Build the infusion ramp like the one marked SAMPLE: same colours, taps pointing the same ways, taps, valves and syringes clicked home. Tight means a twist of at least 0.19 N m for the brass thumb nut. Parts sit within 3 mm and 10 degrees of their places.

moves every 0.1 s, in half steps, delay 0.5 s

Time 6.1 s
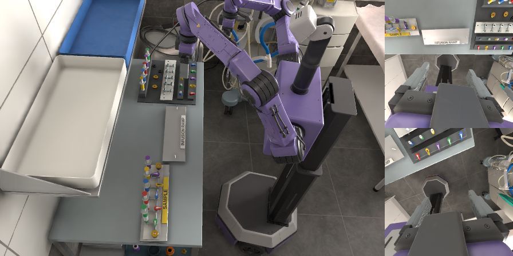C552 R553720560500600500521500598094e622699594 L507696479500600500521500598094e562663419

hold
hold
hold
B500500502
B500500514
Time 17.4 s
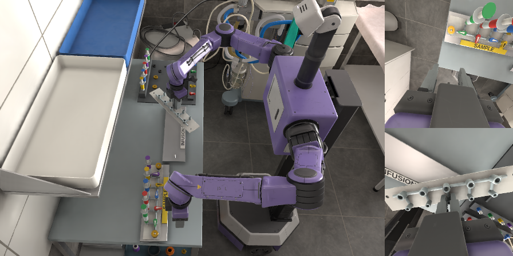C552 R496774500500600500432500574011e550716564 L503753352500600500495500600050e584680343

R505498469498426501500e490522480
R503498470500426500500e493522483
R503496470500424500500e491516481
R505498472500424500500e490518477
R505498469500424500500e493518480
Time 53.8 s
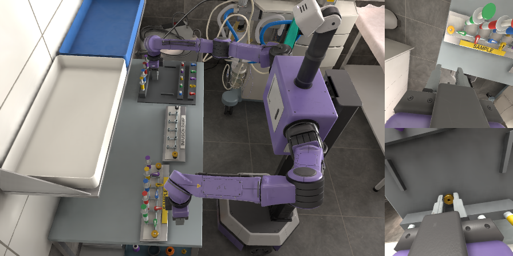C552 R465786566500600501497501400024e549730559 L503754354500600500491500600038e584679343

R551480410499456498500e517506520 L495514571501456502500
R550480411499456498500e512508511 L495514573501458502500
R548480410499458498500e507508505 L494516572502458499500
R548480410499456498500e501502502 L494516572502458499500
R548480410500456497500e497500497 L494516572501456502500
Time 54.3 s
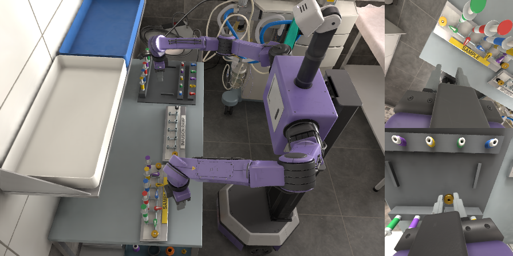C552 R473778552499600500521501402024e554731567 L501757370500600499459501591038e578673351

R547478408500456500500e493500492 L495514571501456502500
R549480407499458498500e489500488 L495514571501456502500
R548482410499458498500e487500485 L495516571500456500500
R545486418500460497500e485498483 L494516572500456500500
R532502440500470500500e491510484 L494516572500458500500
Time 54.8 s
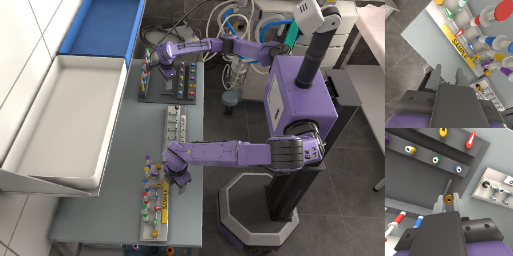C552 R484774532499600500552500415024e557733570 L500761386501600500431501573038e571668362

R520520462500482500500e498518489 L494514572501458502500
R510524484e500514494 L495514573501458502500
L495514573501456502500
L495516573500456500500
R500500500 L494516572500456500500e482506561
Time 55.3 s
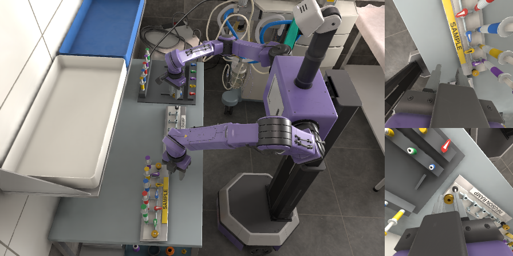C552 R494770513500600500577500436024e555733568 L499764402500600499411501545038e565665375

R500500500 L495516571500456500500
L495516571501456502500
L496516568501458502500
L494518563501460502500
L497528548500470500500
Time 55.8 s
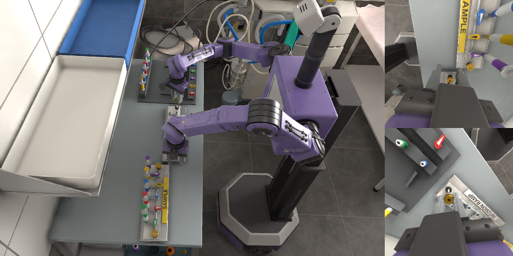C552 R496773509500600500580500440024e555735567 L497768418500600499401500512038e560664390

L496536532500482500500
L499530514
L498516504
hold
hold
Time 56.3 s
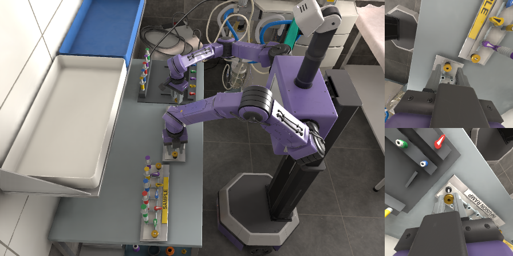C552 R496773509500600500580500439024e555735567 L496772434500600500402500479038e557666404

hold
R500516500 L503512500
R500530500 L502522499
R500538500 L503532497
R500532500 L502530499
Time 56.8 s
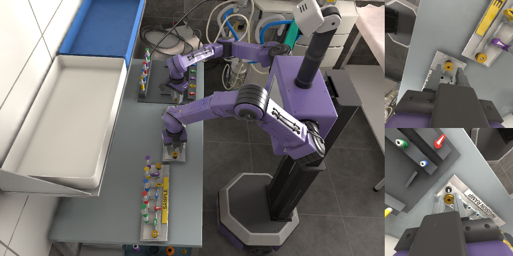C552 R496773509500600500580500439024e555735567 L496777436500600499403500474038e555669409

R498524501 L500520500
R500518500
R500518500 L500500500
R502518499e505516496
hold
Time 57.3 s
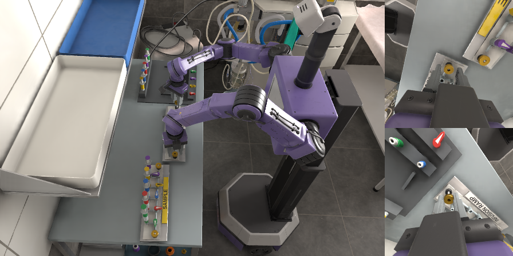C552 R496778509500600500580500439024e556736567 L496780436500600500403500475038e554670409

R500506500
hold
hold
L500500500500498500462
hold
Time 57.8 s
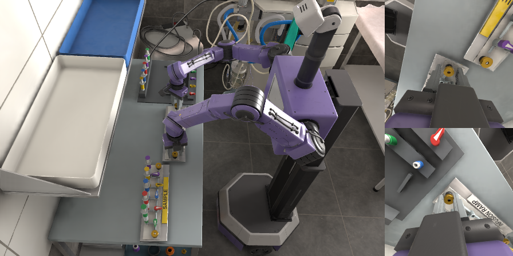C552 R496782509500600500580500439023e556739566 L496782436500600500403500475038e553672410

hold
hold
hold
L500502500
R500506500500506500500 L500504500502508499500
R500506500500546500500 L500504500502548499500e491508471
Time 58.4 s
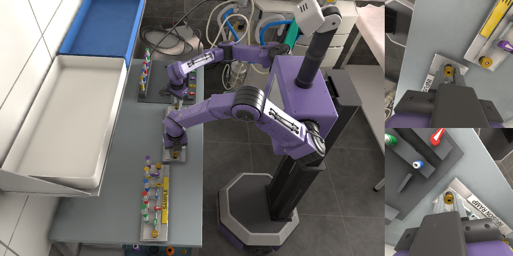C552 R496782509500600500580500439023e557740566 L496782436500600500403500474024e553671410

R500506500499590498500 L500504500500592500500
R500506500499624498500e497482508 L500504500500624500500e483518441
R500506500499634498500 L500504500500634500500
R500504500499636498500e497482505 L500504500502636499500
R500504500499636498500 L500504500502636499500
R500504500499636498500e498482504 L500504500500636500500e485532444
R500504500500636500500 L500504500500636500500
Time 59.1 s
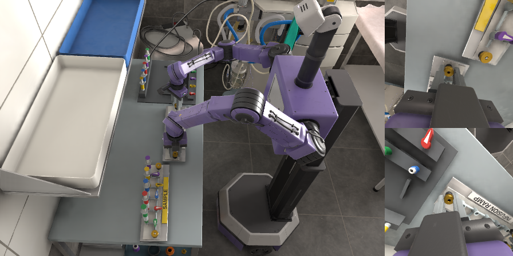C552 R496782509499600500563500423023e556738566 L496782436500600500400500498024e552672406

R500504500499636498500e497484503 L500504500499636498500e485540447
R500504500499636498500 L500504500499636498500
R500504500499636498500e497482503 L500502500499636498500
R500504500500636500500 L500502500499638498500
R500504500500636500500e497484503 L500502500499638498500e491544460
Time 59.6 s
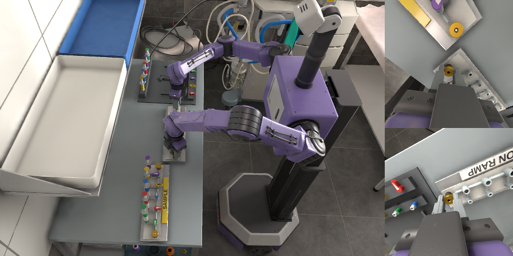C552 R496782509499600500466500406023e556733568 L496782436499600500447500585024e549677394

R500504500500636500500 L502502499500636500500
R500504500499636498500e500486503 L502502499500636500500
R500504500499636498500 L500502500500636500500
R500504500500636500500e500482503 L500502500500636500500e496542474
R500504500500636500500 L500502500500634500500
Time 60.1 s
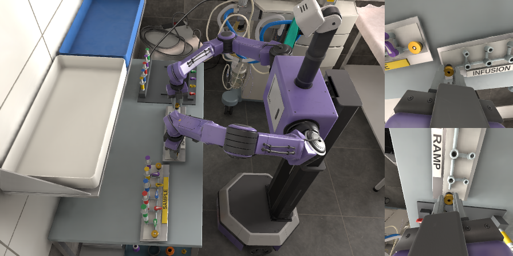C552 R496782509500600500402500482023e555728569 L496782436500600500547500588024e546686384

R500504500500636500500e498482501 L500502500500634500500e496542480
R500504500500636500500 L500502500500634500500
R500504500500636500500e498484501 L500502500500636500500e498540480
R500504500500636500500 L500502500500636500500
R500504500500636500500e501484502 L500502500500636500500
